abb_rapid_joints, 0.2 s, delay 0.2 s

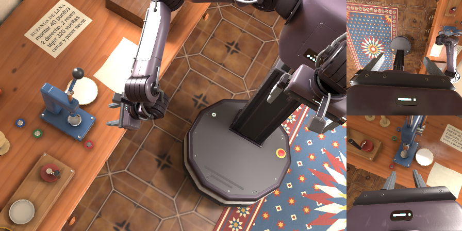R joints 7 56 -26 98 -73 -73 162, 412 -474 175, 18 -56 -81, -89 -44 11, 47. L joints 170 1 -124 92 -48 78 -172, 369 -63 693, 0 0 -100, -1 -100 0, 110. Torso joints 918. Camera 832 -219 1497, -37 -6 -93, -49 86 13
T_ROB_R: MoveAbsJ [7.3,56.1,-25.9,98.4,-73.3,-72.7,161.6], vmax, fine, tool0;
T_ROB_R: g_MoveTo 46.6;
T_ROB_L: MoveAbsJ [169.7,1.1,-123.5,92.2,-48.0,78.4,-171.8], vmax, fine, tool0;
T_ROB_L: g_MoveTo 110.0;
Set_torso [917.6];

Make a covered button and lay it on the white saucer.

T_ROB_R: MoveAbsJ [22.1,46.7,-46.5,73.5,-38.4,-76.4,148.2], vmax, fine, tool0;
T_ROB_L: MoveAbsJ [169.6,1.0,-123.5,92.2,-48.0,78.4,-171.8], vmax, fine, tool0;
